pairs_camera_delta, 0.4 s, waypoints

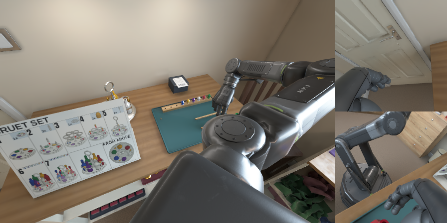R 275 13 635, 11 75 65, -63 55 -54, 33, tips 15 23 124, 24 71 125, 7 71 125, -10 40 66, -22 40 59. L -582 33 151, -2 68 73, 81 44 -39, 96, tips 15 12 123, 21 -106 124, 4 -106 125, -13 -107 122, -28 -104 102. Base. Head -54 46. Camera 604, 2 -68 -73

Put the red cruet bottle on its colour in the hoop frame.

R: position x=-3 y=+21 z=+25 rotation rx=-0.1 ry=+0.7 rz=-0.6 grip=-1 thumb thumb_x=+0 thumb_y=+0 thumb_z=+0 index index_x=+0 index_y=-1 index_z=+0 ring ring_x=+0 ring_y=+0 ring_z=+0 little little_x=+0 little_y=+0 little_z=+0 | L: position x=-1 y=+0 z=+0 | base forward=+0 left=+0 turn_left=+0.0
